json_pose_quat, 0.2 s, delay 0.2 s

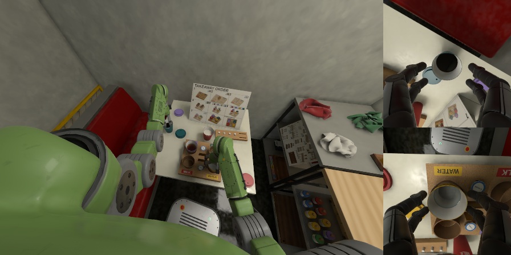R 395 -21 94, 0 0 -100, -20 98 0, 78, tips 19 -47 147, 18 47 146, -18 47 147, -18 -47 147. L 587 383 133, 0 0 -100, 81 58 0, 81, tips 19 49 147, 18 -48 147, -18 -48 147, -18 49 147. Base. Camera 102 25 854, 54 19 -82, 33 -95 0
{"right": {"position": [0.395, -0.021, 0.094], "rotation": [0.000, -0.098, 0.995, 0.001], "gripper": 0.078, "thumb": [0.019, -0.047, 0.147], "index": [0.018, 0.047, 0.146], "middle": [-0.018, 0.047, 0.147], "ring": [-0.018, -0.047, 0.147]}, "left": {"position": [0.587, 0.383, 0.133], "rotation": [0.001, -0.458, -0.889, -0.001], "gripper": 0.081, "thumb": [0.019, 0.049, 0.147], "index": [0.018, -0.048, 0.147], "middle": [-0.018, -0.048, 0.147], "ring": [-0.018, 0.049, 0.147]}, "base": [0.000, 0.000, 0.000]}

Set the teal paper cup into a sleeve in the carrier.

{"right": {"position": [0.395, -0.024, 0.113], "gripper": 0.079, "thumb": [0.018, -0.048, 0.147], "middle": [-0.018, 0.048, 0.147], "ring": [-0.018, -0.048, 0.147]}, "left": {"position": [0.587, 0.384, 0.125], "rotation": [0.002, -0.413, -0.911, 0.000], "gripper": 0.082, "index": [0.018, -0.049, 0.147], "middle": [-0.018, -0.049, 0.147]}}
